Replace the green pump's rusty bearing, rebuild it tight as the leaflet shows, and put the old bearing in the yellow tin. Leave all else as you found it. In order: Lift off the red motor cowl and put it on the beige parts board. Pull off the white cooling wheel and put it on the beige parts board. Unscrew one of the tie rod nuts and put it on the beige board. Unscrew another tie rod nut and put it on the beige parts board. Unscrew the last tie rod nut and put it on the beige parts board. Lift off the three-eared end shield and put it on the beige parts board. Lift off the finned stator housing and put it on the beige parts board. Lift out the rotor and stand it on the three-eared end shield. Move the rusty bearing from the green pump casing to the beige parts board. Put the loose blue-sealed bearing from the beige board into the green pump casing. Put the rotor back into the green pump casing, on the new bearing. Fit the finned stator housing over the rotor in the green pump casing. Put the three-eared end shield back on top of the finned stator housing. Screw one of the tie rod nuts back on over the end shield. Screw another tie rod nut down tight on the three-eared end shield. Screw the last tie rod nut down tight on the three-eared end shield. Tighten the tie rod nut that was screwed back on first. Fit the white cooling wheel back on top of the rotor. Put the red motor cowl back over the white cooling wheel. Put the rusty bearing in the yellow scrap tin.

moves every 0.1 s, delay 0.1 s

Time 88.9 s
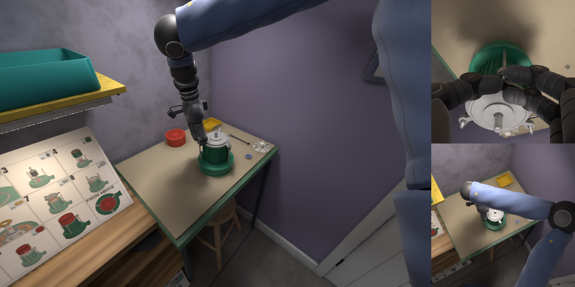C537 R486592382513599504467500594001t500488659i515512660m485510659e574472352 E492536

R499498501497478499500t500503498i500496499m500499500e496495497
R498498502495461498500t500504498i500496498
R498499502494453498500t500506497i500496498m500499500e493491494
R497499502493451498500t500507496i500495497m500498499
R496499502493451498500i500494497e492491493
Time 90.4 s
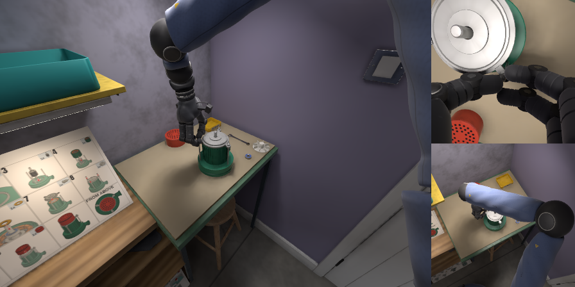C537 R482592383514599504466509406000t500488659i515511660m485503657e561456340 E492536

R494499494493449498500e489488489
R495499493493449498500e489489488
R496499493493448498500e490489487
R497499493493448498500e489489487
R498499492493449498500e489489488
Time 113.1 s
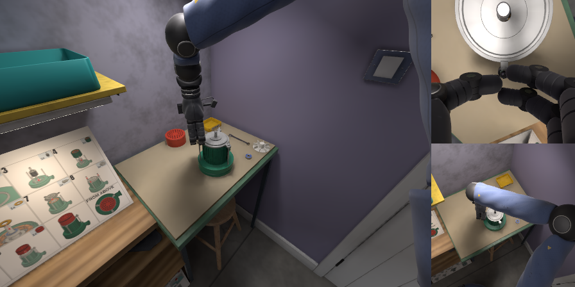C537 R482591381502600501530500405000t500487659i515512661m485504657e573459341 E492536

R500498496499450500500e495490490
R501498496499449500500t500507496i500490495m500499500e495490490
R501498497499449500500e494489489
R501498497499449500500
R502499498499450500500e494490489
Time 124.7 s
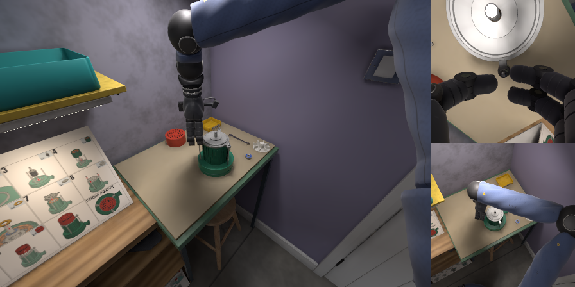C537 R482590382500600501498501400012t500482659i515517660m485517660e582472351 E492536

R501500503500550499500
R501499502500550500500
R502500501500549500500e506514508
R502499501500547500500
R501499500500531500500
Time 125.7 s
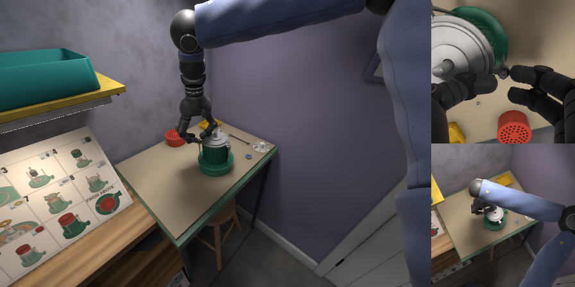C537 R483591384500600500409500458012t500482659i515517660m485517660e586481356 E492536

Rt500505500i500495500m500495500e497490494
R499499498500501500500t500504500i500495500m500495500e499493495
R499499499500500500500t500504500i500495500m500495500e500496497
R499499499500498500500t500499499i500498500m500495500e500499500
R499499499500500500500t500501498i500498498m500500499
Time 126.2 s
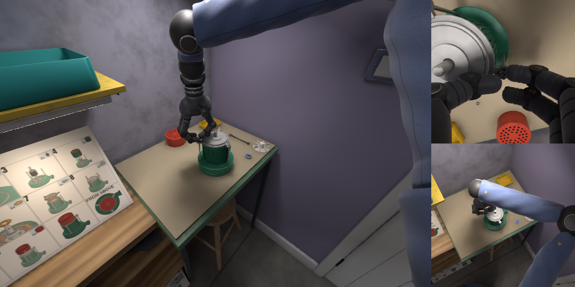C537 R483591384500600500410500457001t500487660i515512661m485509660e583476353 E492536

R499499499500499500500t500503497i500497497m500500498
R498499498500481500500m500500498
R497498497500461500500t500504498i500495498m500498499e496492495
R496498497500454500500
R496498496500455500500e498497498
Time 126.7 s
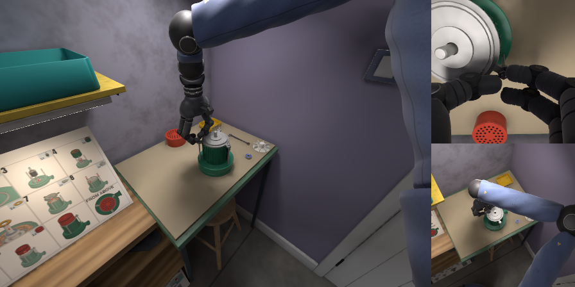C537 R482591383500600500432500427000t500487658i515512661m485508658e582474352 E492536

R497499496500456500500t500504498
R498499496500454500500
R498499495500451500500
R499499495500450500500e497489493
R499499495500451500500e496487491
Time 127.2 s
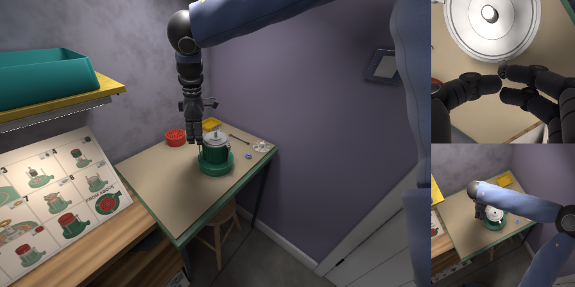C537 R482591382500600500513500401000t500487659i515512661m485507658e581470350 E492536

R500499496500451500500e496488491
R500499496500451500500e497490492
R501499496500450500500e498490492
R502498497500450500500e498490491
R502498498500451500500
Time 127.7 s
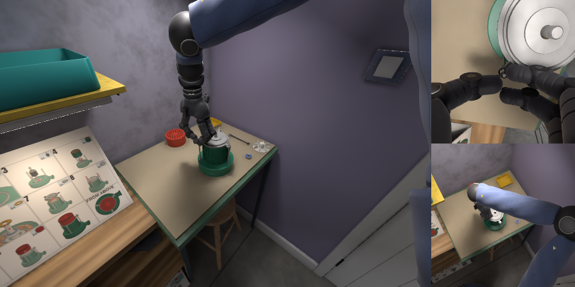C537 R483591380500600500587500451000t500488659i515513661m485507658e578463344 E492536

R502499498500451500500e496490491
R502499499500450500500i500493496
R502499499500450500500
R502499500500451500500e494489491
R502499501500451500500
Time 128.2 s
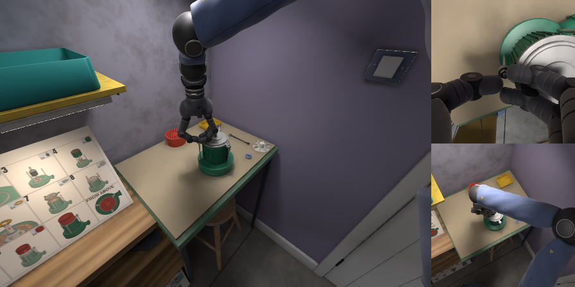C537 R484591380500600500592500540000t500488658i515513661m485507658e576457339 E492536

R501498501500450500500
R501498501500454500500e492491491
R500497501500471500500e496496496
R499495500e503504503
Re505506505
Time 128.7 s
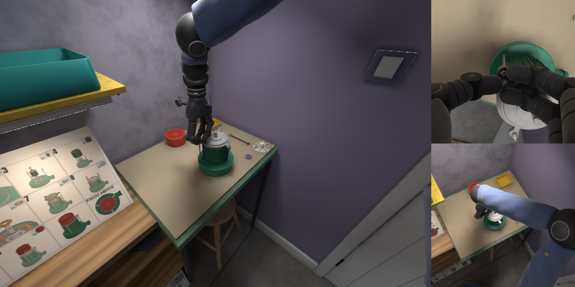C537 R485590381500600500542500591000t500488658i515513661m485507658e573451334 E492536

R499498499500500500500
hold
hold
R499498498e504505505
R500497498e507508508
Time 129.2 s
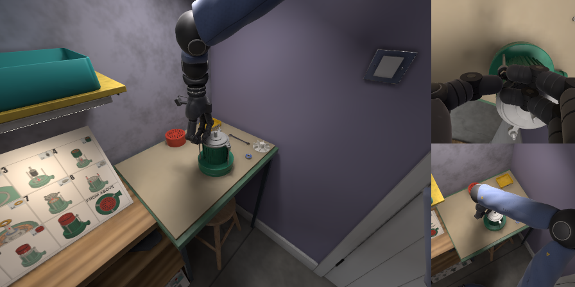C537 R485590381500600500542500591000t500488658i515513661m485507658e574452334 E492536

R499496499e507509508
R499494499e506508507
R499493499e504504504
R500491499
R499489498
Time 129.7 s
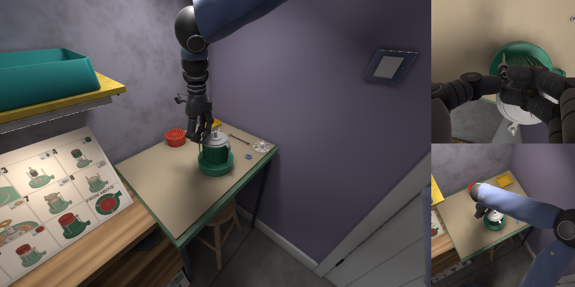C537 R485588381500600500542500591000t500488658i515513661m485507658e577455337 E492536

R499488501500502500500
R501489513500511500500
R503492527500521499500
R505499542500529499500t500503499i500492495
R506505552500533500500
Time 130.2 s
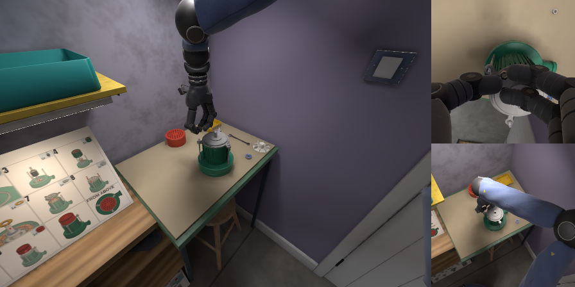C536 R486583389500600500561500579000t500488658i515513661m485507658e577455337 E492536

R507509556501534500500
R508511556501534500500e489525523
R507516553501536499500
R506524548502539499500
R504537537502540499500
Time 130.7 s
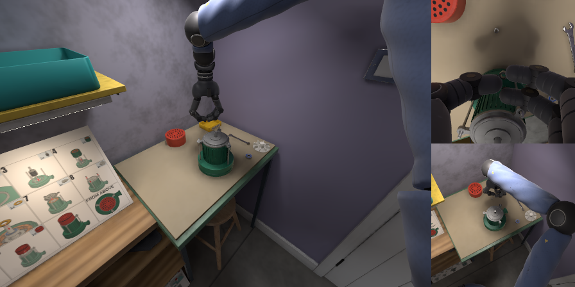C537 R491590419500600499597500526000t500487659i515512660m485507658e572467349 E492536

R504548525502540500500
R502554512502538500500
R500555503502534500500
R498547499502527500500e503536519
R499535498501520500500t500504497i500494497
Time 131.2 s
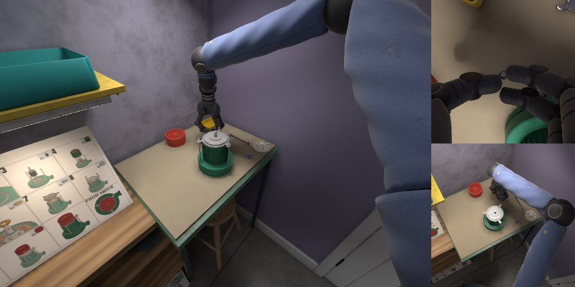C537 R492616428500600499591500458000t500487660i515512660m485507658e573490363 E492536

R499521498501511500500
R500513498
R499507499
R499506499
R499505499
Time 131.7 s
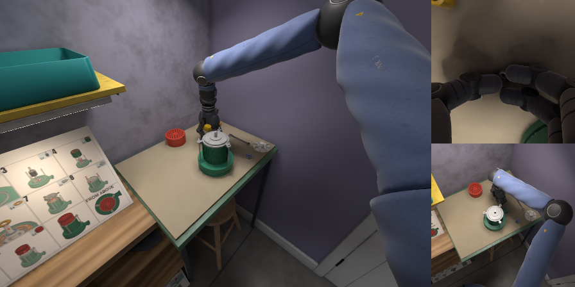C537 R492626428500600500584500446000t500487659i515512660m485507658e574498367 E492536

R499504499
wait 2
R499499498t500503498i500495498
R500498498t500501499i500498499
R500497499500499500500t500499500i500501500m500501500
R499496499500498500500t500498500i500502500m500503500
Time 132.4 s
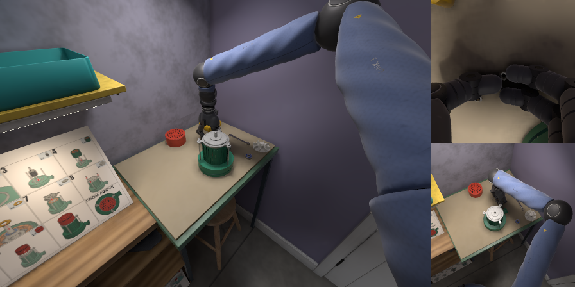C537 R492628428500600500584500446000t500487659i515512661m485507658e574499368 E492536

R499492499500499500500t500496500i500504500m500504500
R499486499500502500500t500495500i500505500m500508501
R499471499m500508501
R499456499
R499443499500501500500m500503501e497471486
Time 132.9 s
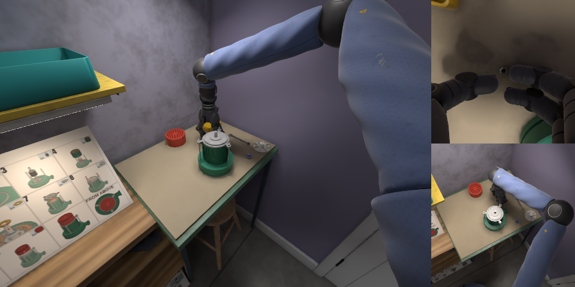C537 R492621428500600500584500446010t500482659i515517660m485514659e575496366 E492536

R501440497500505500500
R503441490500519500500
R506449482500535500500
R508462479500543501500e525500495
R509476477500545502500e527507498
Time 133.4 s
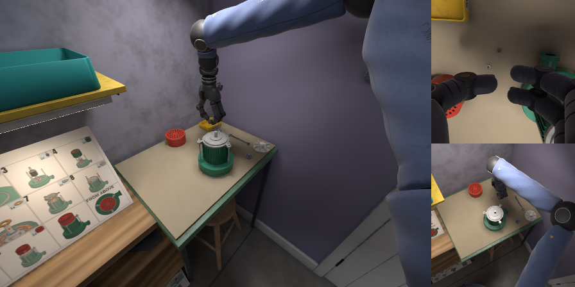C537 R494592425499600501566502425013t500481659i515518661m485517660e580482358 E492536

R509485478500546502500e525508499
R507489478499545502500e522508499
R507491478499544502500
R508494477499544502500
R509495478499544502500
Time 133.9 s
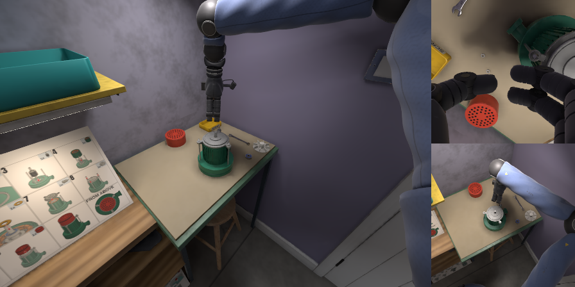C537 R498583413497600503489503401013t500481659i515518661m485517660e594485356 E492536

R508496478499543502500e519507497
R507495479499542503500e517499493
R507494479498541503500e517500493
R508495480498540503500e516496490
R508496480498540503500e515493488
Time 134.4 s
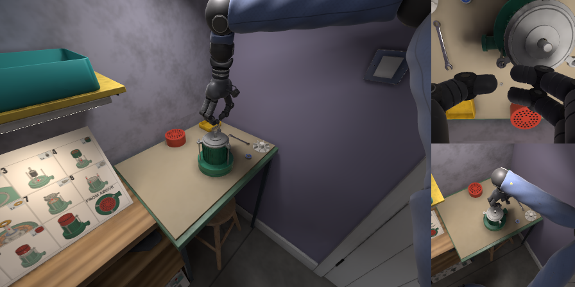C537 R503581402495600505421499439013t500481659i515518661m485517660e605487353 E492536

R507495480498540503500e517497491
R507496480498541504500e518505495
R507496480498541504500e519506494
R508496479498541504500e516495487
R508496479498541504500e515493487
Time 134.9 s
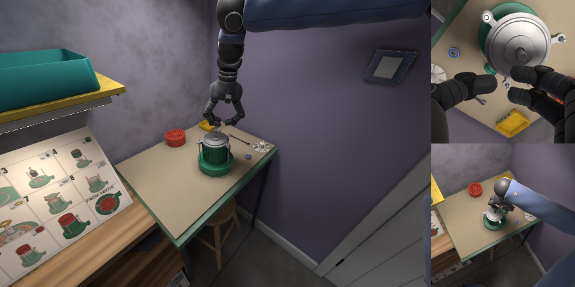C537 R507580392493600507401492510013t500481659i515518661m485517660e614485348 E492536

R507496478497542504500e517501491
R507498479497542505500e519509495
R508500479497543505500e519511495
R508504479497542505500e517503491
R507512480497540505500e511488483
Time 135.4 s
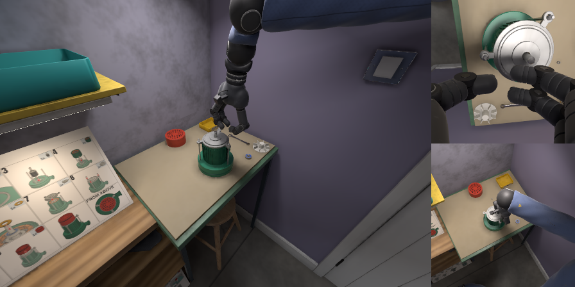C537 R512579381491599509438487578013t500481659i515518661m485517660e622485343 E492536

R506518484497531504500e508488485
R503520490498516502500e505501497
R500517497
R500509500
hold
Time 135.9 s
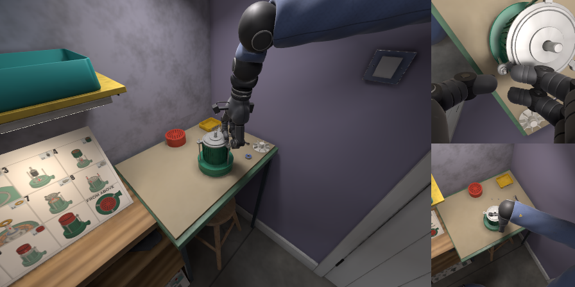C536 R514589375490599510479488597013t500481659i515518661m485517660e625483339 E492536

hold
hold
hold
R498500500501488499500i500499500
R498502501503475497500
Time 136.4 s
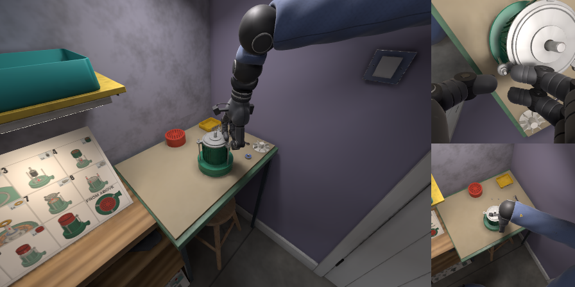C537 R515589375490599510478488597013t500481659i515518661m485517660e625483339 E492536

R498503501504465496500e497499500
R497504501504462496500
R498503501503475498500
R499503500501490499500
hold
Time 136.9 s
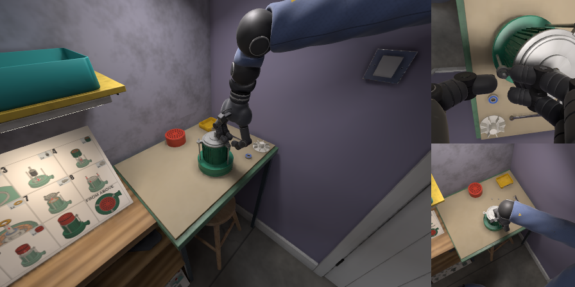C537 R514591376490599510431486571013t500481659i515517660m485517660e624482340 E492536

R499500499
hold
hold
R499499499500499500500t500505500i500495500m500495500
R499499499500498500500
Rt500505500i500494500m500495500
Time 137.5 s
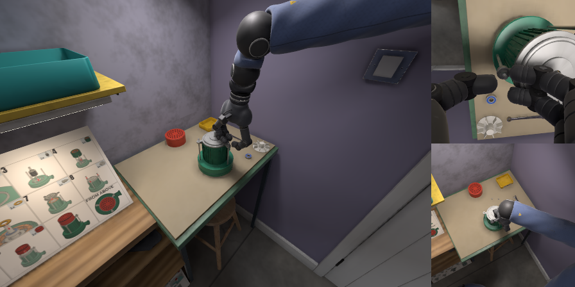C537 R514592376490599510430486570011t500482659i515516661m485516660e624483340 E492536

R499498499500501500500t500504500i500494500m500495500
Rt500504500i500499499m500495500e501498499
R500499498501499500500t500499499i500498498m500500499
R499499498501499500500t500502497i500495497m500499499
R499499499500501500500t500505496i500492496m500497498
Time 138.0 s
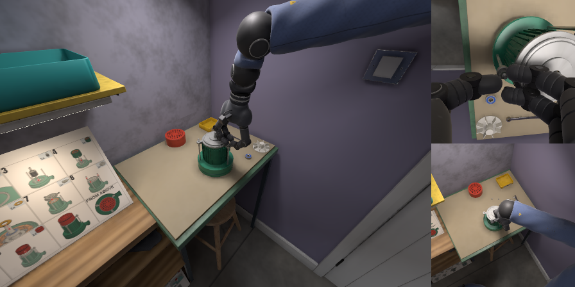C537 R514592376490599510429486569001t500487659i515513661m485509660e624482339 E492536

Rt500508495i500490495m500495497
R499498499500495499500t500505497i500493496m500498498
R498498500502478498500t500506496i500492495m500499499
R497498501504461496500t500503498i500494497m500502501e498497499
R497498501505453495500
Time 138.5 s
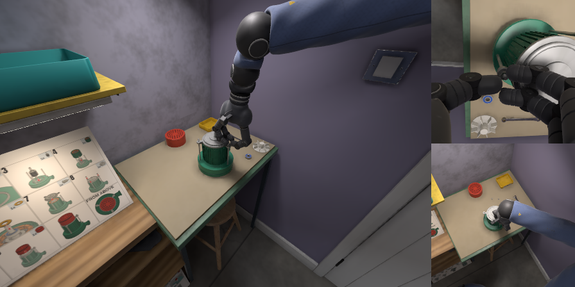C537 R514592376490599509420486559000t500487658i515513661m485506657e623482340 E492536

R496498500505452495500t500504498i500493497m500501501e496494498
R496498500505452496500t500505497i500492496m500499500e497494497
R495498499505452495500t500506496m500498499e497494498
R495498498505452495500t500507496i500491495e496495499
R495498497505452495500m500498499e497495498
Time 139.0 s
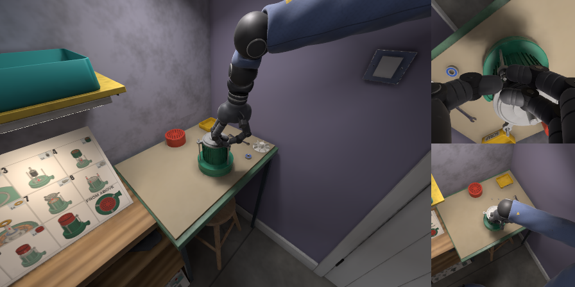C537 R512592377490599510404493474000t500488658i515512661m485506658e620478339 E492536

R496499497505452495500t500509495i500490495m500497499e498495498
R496499496505452495500e498495497
R496499495505452495500i500489495e498495497
R497499495505452495500e499495497
R498499495504452495500e499495497
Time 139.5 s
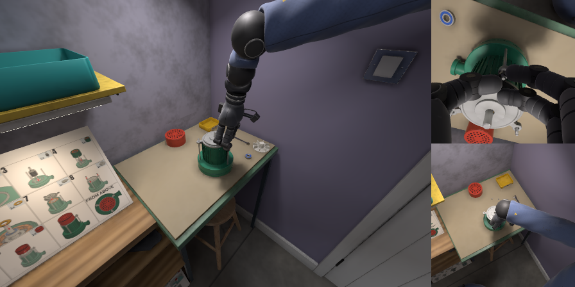C537 R510591376490599510460505408000t500487659i515512661m485503656e618474337 E492536

R498499495504452495500e500494496
R498499495505452496500e501496496
R499499495505452496500e501496496
R500499495505452495500e501496496
R500499495505452495500e501496496
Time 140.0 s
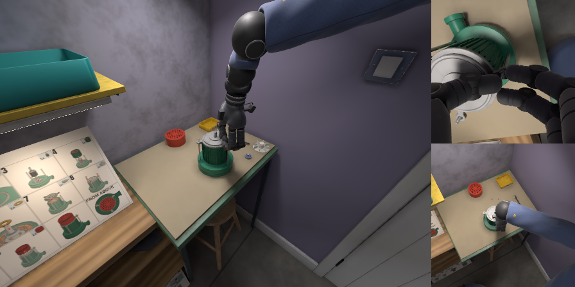C537 R510592374490599509548513413000t500487659i515512661m485503656e617470334 E492536

R501500496505452495500e502496495
R501500496505452496500e502497495
R501500497505451496500e502497496
R502500498505452495500
R502500498505452495500
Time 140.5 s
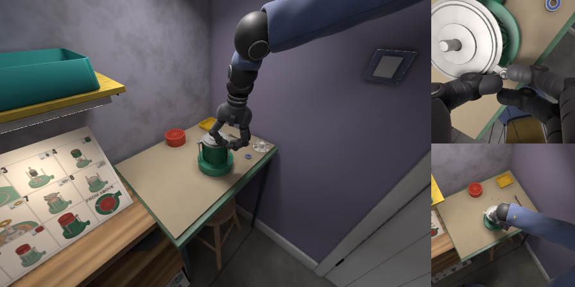C537 R512592373490599510598512485000t500488659i515513662m485503656e616467332 E492536

R502499499504453495500e501497496
R502499500504453495500
R501499500504454495500e499495496
R501499501504454496500
R501499501504459496500e499496496
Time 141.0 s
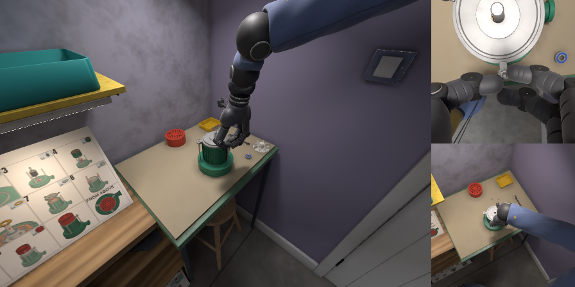C537 R513592373491599509574501567000t500489658i515513662m485503656e615464329 E492536

R500499500502477498500
R499499499501493499500
Rt500508495i500487493m500499500
hold
Rt500505497i500491496
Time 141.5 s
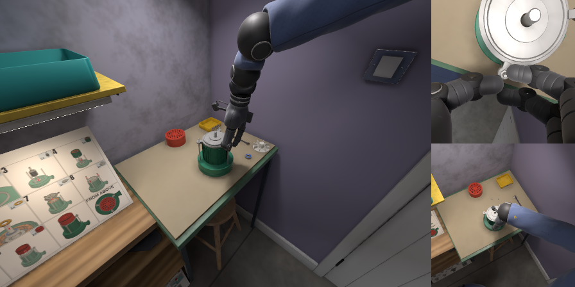C537 R514592374491599510544495590000t500489658i515513662m485503656e615462328 E492536

R499498499t500501499i500498499m500500499e505507505
R498498499499506501500t500499500i500501500m500501500e510516510
R497498498498522502500t500497500i500503500m500503500
R498498497496537503500t500496500i500504500m500504501
R497498496496544504500t500494500i500505499m500510502
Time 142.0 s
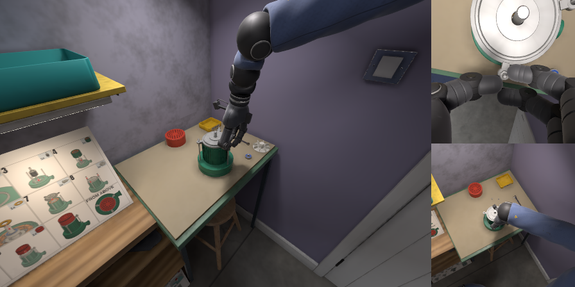C537 R513592374491599509562499578000t500487658i515515662m485505656e617466330 E492536

R496499497496546504500i500502498m500510502
R496499498496546504500m500508502e503508506
R496498499496547504500m500505502e502507505
R496499499496548504500e502507505
R496499499495548505500e502508505
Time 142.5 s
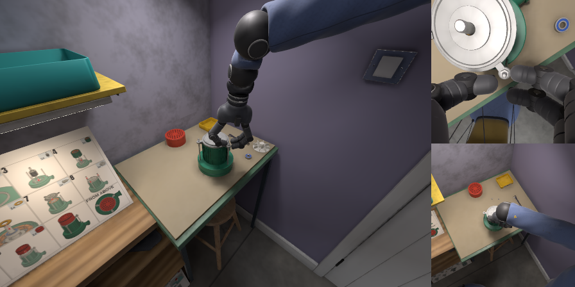C537 R512591373491599509600509503012t500482658i515517661m485516659e618470333 E492536

R496498500496548505500i500499499e503507505
R497498501496548504500e502508506
R497499501495548504500
R496499501495548505500e502508506
R498498502496548504500e502506504
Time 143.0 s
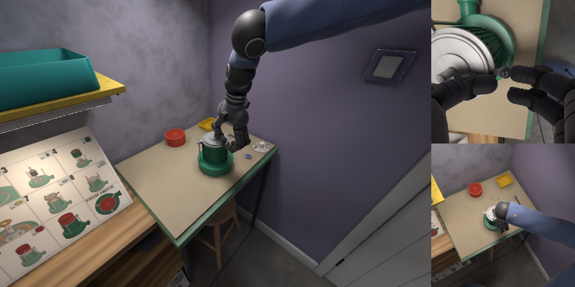C537 R511591374490599509562513423012t500482658i515517660m485516660e618474336 E492536

R498498501496548504500
R498499501496548504500e503509505
R499499502496548504500
R500498503495548504500e504508505
R501498502495548505500
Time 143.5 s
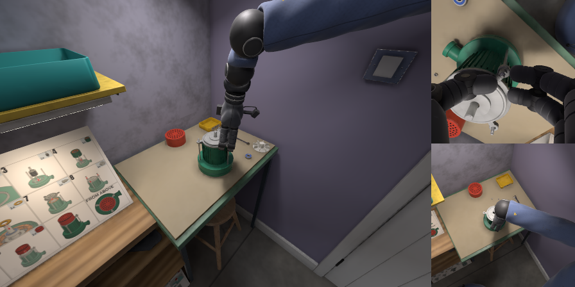C537 R510591375491599509477507403012t500482658i515517660m485516660e619477339 E492536

R501499502496548505500e506508503
R502500501496548504500
R502499501496548504500e505508502
R502499500495548504500
R502498500495547504500e505503499
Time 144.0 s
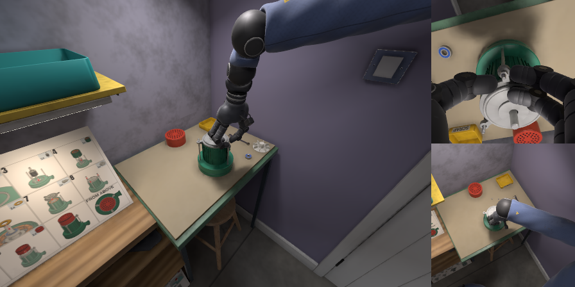C537 R512591377491599510410496458012t500482658i515517660m485516660e621480340 E492536

R502499499496546504500e504498497
R502500498496546504500
R502501498496547504500e507508502
R503501498496548505500
R502500497496548505500e507508501
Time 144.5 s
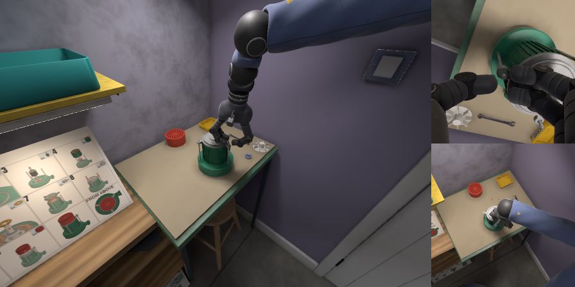C537 R513592377491599509411488543012t500482658i515517660m485516660e622482340 E492536

R502500497496545504500
R500499497497528502500
R499499498499510501500
hold
hold
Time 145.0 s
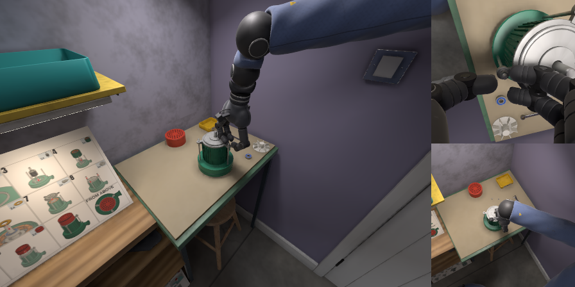C537 R514592376490599509445487583012t500482658i515517660m485516660e624485341 E492536

R499498499500498500500t500504500i500496500m500496500
Rt500505500i500495500
R499499499m500495500
R499499499500501500500t500504500i500495500m500495500
R499499499500500500500t500503500i500501500m500495500
